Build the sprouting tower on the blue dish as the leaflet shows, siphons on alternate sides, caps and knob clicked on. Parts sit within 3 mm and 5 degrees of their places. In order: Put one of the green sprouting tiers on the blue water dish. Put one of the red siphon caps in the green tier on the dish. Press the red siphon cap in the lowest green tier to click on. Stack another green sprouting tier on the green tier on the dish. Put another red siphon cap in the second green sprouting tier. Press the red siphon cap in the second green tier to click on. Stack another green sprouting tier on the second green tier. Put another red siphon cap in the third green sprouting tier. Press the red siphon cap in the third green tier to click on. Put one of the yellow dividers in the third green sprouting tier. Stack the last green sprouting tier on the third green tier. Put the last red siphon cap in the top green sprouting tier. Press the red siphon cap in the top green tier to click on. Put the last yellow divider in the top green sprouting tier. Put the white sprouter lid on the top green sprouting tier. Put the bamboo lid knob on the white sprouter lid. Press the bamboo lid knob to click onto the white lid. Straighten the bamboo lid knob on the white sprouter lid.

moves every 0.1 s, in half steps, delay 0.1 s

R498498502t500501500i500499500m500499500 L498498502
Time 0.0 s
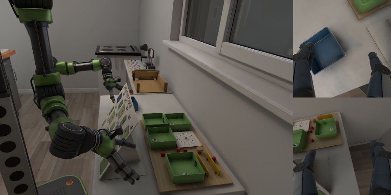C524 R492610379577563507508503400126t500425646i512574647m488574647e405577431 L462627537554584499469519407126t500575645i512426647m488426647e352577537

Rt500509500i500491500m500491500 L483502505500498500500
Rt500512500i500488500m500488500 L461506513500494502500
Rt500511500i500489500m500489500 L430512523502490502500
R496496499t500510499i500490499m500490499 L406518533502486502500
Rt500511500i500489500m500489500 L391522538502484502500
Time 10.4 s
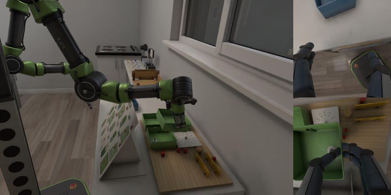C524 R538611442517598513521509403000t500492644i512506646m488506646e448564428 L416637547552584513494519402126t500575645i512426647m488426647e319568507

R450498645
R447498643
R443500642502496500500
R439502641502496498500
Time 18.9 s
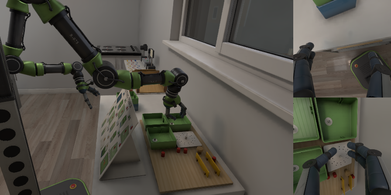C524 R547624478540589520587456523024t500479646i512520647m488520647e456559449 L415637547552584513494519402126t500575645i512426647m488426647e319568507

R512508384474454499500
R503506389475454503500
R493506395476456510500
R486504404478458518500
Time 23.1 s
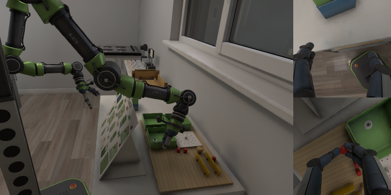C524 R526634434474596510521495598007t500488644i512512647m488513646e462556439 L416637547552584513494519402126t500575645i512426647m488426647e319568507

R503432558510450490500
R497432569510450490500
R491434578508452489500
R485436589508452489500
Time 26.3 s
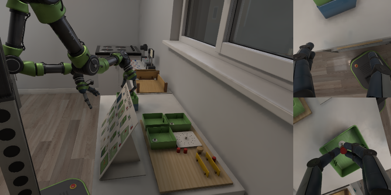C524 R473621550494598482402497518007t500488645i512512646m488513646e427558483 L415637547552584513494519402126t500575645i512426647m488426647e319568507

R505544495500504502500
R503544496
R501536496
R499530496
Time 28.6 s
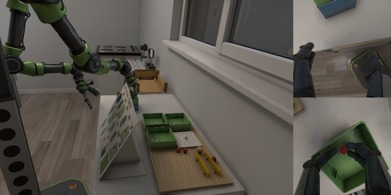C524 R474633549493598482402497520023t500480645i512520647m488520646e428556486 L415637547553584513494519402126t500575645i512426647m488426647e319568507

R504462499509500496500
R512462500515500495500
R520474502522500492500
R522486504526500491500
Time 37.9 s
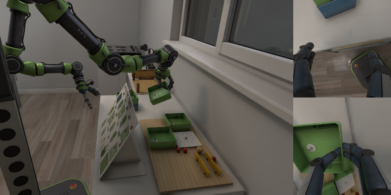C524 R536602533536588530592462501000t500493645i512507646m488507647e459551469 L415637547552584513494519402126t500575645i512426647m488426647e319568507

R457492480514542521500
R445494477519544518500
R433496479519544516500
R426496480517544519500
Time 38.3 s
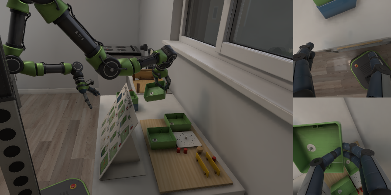C524 R529602530532590529594474477000t500493645i512507646m488507647e456555465 L416637547552584513494519402126t500575645i512426647m488426647e319568507

R420496483512542525500
R417498484504540531500
R417500488500538535500
R416502492493538535500
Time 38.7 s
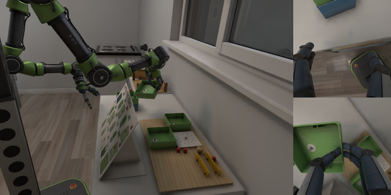C524 R517601527527592527588488454000t500493645i512507646m488507647e446562459 L415637547552584513494519402126t500575645i512426647m488426647e319568507

R415504496489536535500
R414506500487536534500
R416508502485538534500
R411510506484538532500
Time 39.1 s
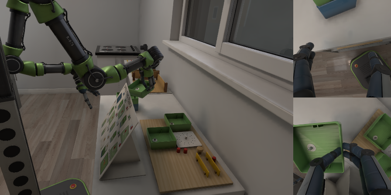C524 R504603527513598517578500437000t500493645i512507646m488507647e441565458 L415637547552584513494519402126t500575645i512426647m488426647e319568507

R409514509487542528500
R404518514490544522500
R403524518493548517500
R406528521494550511500t500526485i500479489
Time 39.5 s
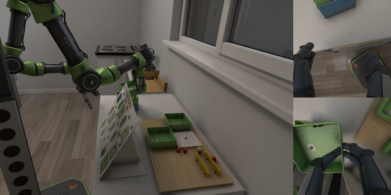C524 R489605528502600508561505421000t500493645i512507646m488507647e434567457 L415637547552584513494519402126t500575645i512426647m488426647e319568507

R415532520496548509500
R428534517499546508500
R447530512499536506500
hold
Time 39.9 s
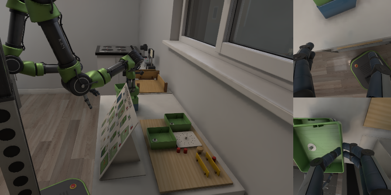C524 R476611531498600505538505407000t500493645i512507646m488507647e425571452 L415637547552584513494519402126t500575645i512426647m488426647e319568507

hold
hold
hold
hold
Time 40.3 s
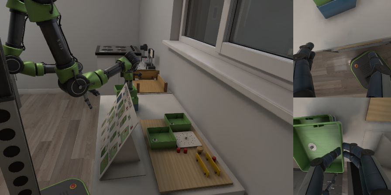C524 R473612532498600505531505405000t500493645i512507646m488507647e422571451 L415637547552584513494519402126t500575645i512426647m488426647e319568507

R501502515504500501500
R507506530506500501500
R510512543506498501500
R514516545506498501500
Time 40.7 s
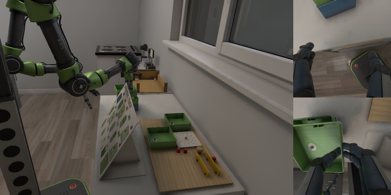C524 R474613535497600506531507405000t500493645i512507646m488507647e422571451 L415637547552584513494519402126t500575645i512426647m488426647e319568507

R511524539506498501500
R509530528
R504530513
R499524504
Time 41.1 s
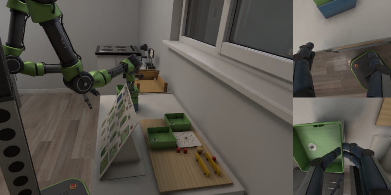C524 R476618541496600508532509406000t500493645i512507646m488507647e426570455 L415637547552584513494519402126t500575645i512426647m488426647e319568507

R498516500502500500500
R498510500
R498506500
hold
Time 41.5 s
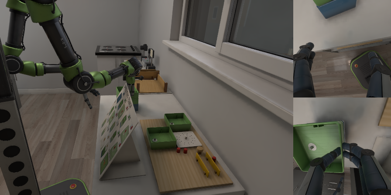C524 R476621541496600509532510406000t500493645i512507646m488507647e426570456 L415637547552584513494519402126t500575645i512426647m488426647e319568507

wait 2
R498500498t500514493i500489495m500488495
Rt500501500i500499500m500499500
Rt500499500i500501500m500501500
Rt500498500i500503500m500503500
Rt500497499i500504499m500504499
Rt500492499i500508500m500509499
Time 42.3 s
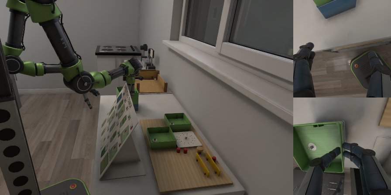C524 R476621542496599509532510406002t500490646i512509646m488509647e426570456 L415637547552584513494519402126t500575645i512426647m488426647e319568507

Rt500490500i500508501m500509500
Rt500493500i500506501
hold
Rm500501500
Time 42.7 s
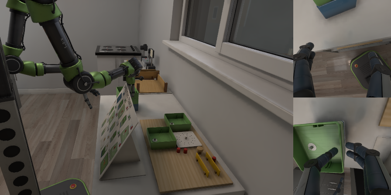C524 R476621542496599509532510406019t500481645i512517647m488518647e426570456 L415637547552584513494519402126t500575645i512426647m488426647e319568507

R498486500
R498464500
R503448496503504496500
R508444489507510487500
R526454472512518480500
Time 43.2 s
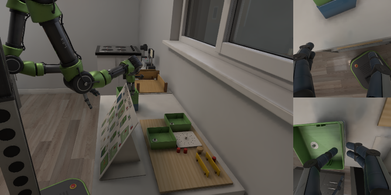C524 R476617542496599510532510406020t500481645i512518647m488518647e426570456 L415637547552584513494519402126t500575645i512426647m488426647e319568507

R550464452517526475500
R574474431517530475500t500498500i500503500m500502500
R591480416517532477500
R599488407514532480500t500498500m500502500
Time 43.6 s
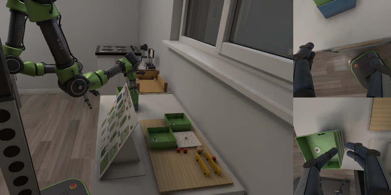C524 R483610536510598517522514404020t500480645i512518647m488518647e421572449 L415637547553584513494519402126t500575645i512426647m488426647e319568507

R604494402513530486500
R604500402510528490500
R603504399509528496500
R601508397504528499500
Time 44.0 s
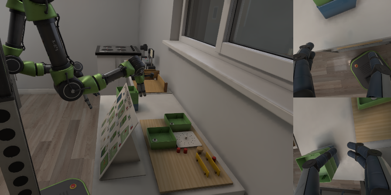C524 R500609521521595522507521402024t500479645i512521647m488520647e419573443 L415637547552584513494519402126t500575645i512426647m488426647e319568507

R599510397504526503500
R597512394501526506500
R595514394499524508500
R594516392496524509500
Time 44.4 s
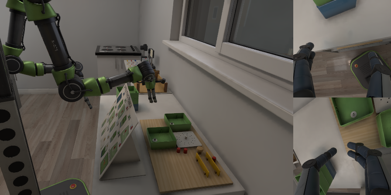C524 R516611505523595521493523403025t500479645i512521647m488520647e423572442 L415637547552584513494519402126t500575645i512426647m488426647e319568507

R592518391494522511500
R588522389493520513500
R585524386491520513500
R581526383491518515500
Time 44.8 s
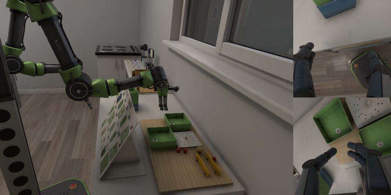C524 R531614488519597516479520404025t500479645i512521647m488520647e433570441 L415637547552584513494519402126t500575645i512426647m488426647e319568507

R575528382491518515500
R572530379491518517500
R564532378489516516500
R556534376487516516500
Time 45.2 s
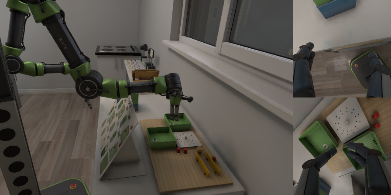C524 R543619469512599511468514406025t500479645i512521647m488520647e445566439 L415637547552584513494519402126t500575645i512426647m488426647e319568507

R546536374487514516500
R536534383489514514500
R523530401490510512500
R511520429492508509500
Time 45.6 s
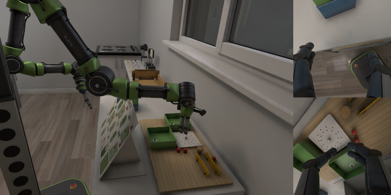C524 R552625450504600504460505408025t500479645i512521647m488520647e457560434 L416637547552584513494519402126t500575645i512426647m488426647e319568507

R504510460
hold
hold
hold
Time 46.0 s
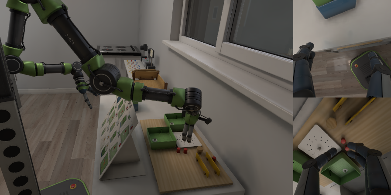C524 R554628440500600501457501410025t500479645i512521647m488520647e461557431 L416637547552584513494519402126t500575645i512426647m488426647e319568507

hold
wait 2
R498498502
R495498503
hold
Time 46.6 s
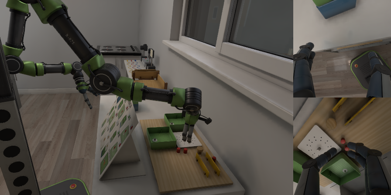C524 R554628440500600500457500410025t500479645i512521647m488520647e461557431 L416637547552584513494519402126t500575645i512426647m488426647e319568507

hold
hold
hold
R498524500
R496550497
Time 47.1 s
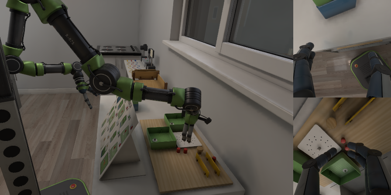C524 R554628441500600500457500410025t500479645i512521647m488520647e461557431 L416637547552584513494519402126t500575645i512426647m488426647e319568507

R496572497
R496578497t500504500i500495500m500496500
R496574499t500505500m500495500
R498562500i500495500m500495500
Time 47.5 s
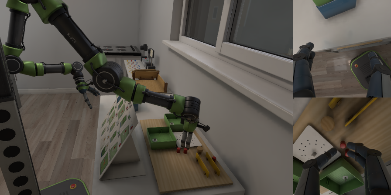C524 R553639440499600501457500410021t500480645i512519647m488519647e464555430 L416637547552584513494519402126t500575645i512426647m488426647e319568507

R498540502t500505500i500495500m500495500
Rt500505500i500495500m500495500
R496504501t500505500i500495500m500495500
Rt500499500i500494500m500499500
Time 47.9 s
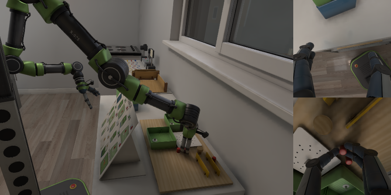C524 R554646440500600500457500410011t500486646i512513647m488514647e469550430 L416637547552584513494519402126t500575645i512426647m488426647e319568507

Ri500497500
Rt500506498i500497498m500495498
Rt500511496i500495497m500492497
Ri500496498m500493498
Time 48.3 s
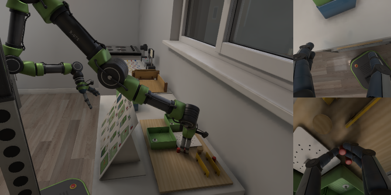C524 R553646440500600500457500410009t500485645i512511647m488513647e469551430 L415637547552584513494519402126t500575645i512426647m488426647e319568507

R498484500500498500500t500510496i500494498m500492497
R498460502502492498500
R496436511505482497500
R491420527507470493500t500508497m500491497
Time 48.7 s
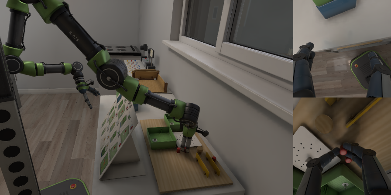C524 R554643440500600501459501409007t500487645i512511647m488513647e468551430 L416637547552584513494519402126t500575645i512426647m488426647e319568507

R484418550509460494500t500509496i500494497
R480422574510454492500t500510496i500493497m500490496
R474430593508452491500t500511495i500492496m500489495
R465440609508452491500t500512495m500488495
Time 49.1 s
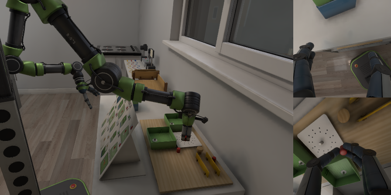C524 R552631448504600506479507402007t500487645i512510646m488513647e462556432 L415637547552584513494519402126t500575645i512426647m488426647e319568507

R457448618506452491500
R450454625506452491500
R445458628504452491500
R441462629502452490500
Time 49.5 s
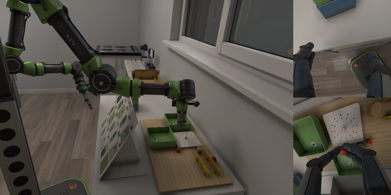C524 R546622467507599510506510401007t500488645i512510646m488513647e458559437 L416637547552584513494519402126t500575645i512426647m488426647e319568507

R439464629500452492500
R435466628500452492500
R431468625498454491500t500510496i500494498m500489496
R426468624497454493500t500508498i500496499m500491497
